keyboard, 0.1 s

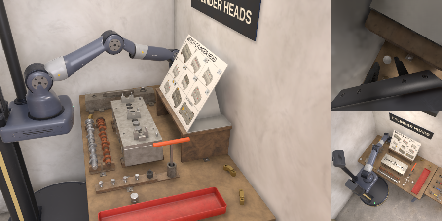R 85 755 1505, 24 96 -13, -48 1 -88, 44. Base. Camera 793, -1 49 87, 100 1 0

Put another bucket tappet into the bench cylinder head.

> d1 f9
